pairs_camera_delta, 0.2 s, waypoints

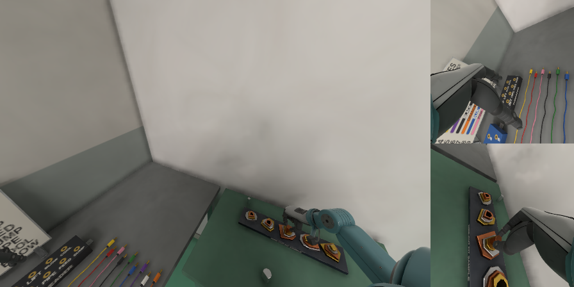R 320 358 623, 0 86 51, -39 -47 79, 5, tips 15 32 124, 16 59 125, 6 45 62. L -471 319 314, 0 87 50, 42 45 -79, 96, tips 15 12 123, 21 -106 124, 4 -106 125. Base. Head -25 30. Camera 690, 0 -87 -50

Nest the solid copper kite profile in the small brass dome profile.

R: position x=+0 y=+9 z=+5 rotation rx=+0.0 ry=+0.0 rz=+0.0 grip=-5 thumb thumb_x=+2 thumb_y=+15 thumb_z=-5 index index_x=+3 index_y=-14 index_z=-5 middle middle_x=+0 middle_y=-1 middle_z=+1 | L: position x=+0 y=+0 z=+0 | base forward=+0 left=+0 turn_left=+0.0 | head pan=+0.1 tilt=+0.1
